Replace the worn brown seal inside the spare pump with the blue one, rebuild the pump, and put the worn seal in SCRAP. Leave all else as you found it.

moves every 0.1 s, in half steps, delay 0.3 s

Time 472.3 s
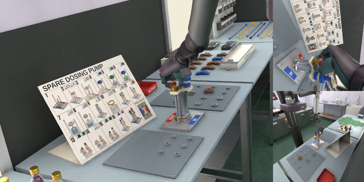C520 R522606543525586544414499550012t515526625i516562625m506544567r491540560l479540554e550497450

R496498507503622499500t504515496i502487496m500501498l500501499
R498498504503586499500t504513497i502488497r499501499
R500498500503538499500t502506499i501495499
R499498497502496501500t500499500i500501500m500499501r500500501l500499501
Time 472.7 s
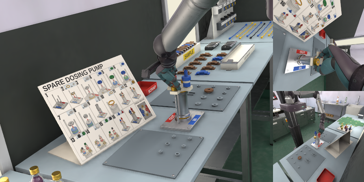C520 R522607543548587514470501595012t513527624i515564625m506544564r491541558l479540552e549507452

R501498494502450501500t500497500i500503500r501499501
R505498491499410502500t500496500i500504500
R508498490500382500500
R512498491500372500500i500502500m500500501
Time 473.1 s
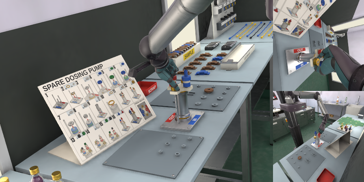C520 R522607543549587512477500597014t512526624i515566625m506544564r491541558l478540553e549509453

R513496493502368501500t502500500m500500505r499500502l500500503
R515496494502366501500t502500500i500501500m500500506
R515498494499362502500t502503500i500498500m500500508r499500507l500499506
R515500492499358502500t501505500i500495500r500500506
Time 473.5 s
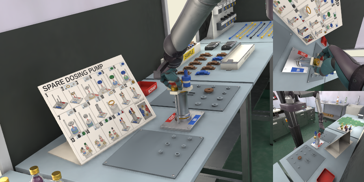C520 R522607543532586539422500562018t513523624i515569625m506543566r491540559l478540553e551500448

R518500492497356501500e457578579
R520502493496384500500t501501500i500499500e468586567
R517502493494426499500t501505499i501497499m500500499r500500499l501501499e481564542
R512500495496470500500t501509498i501491498m500500497r500500497l501501498e493530521
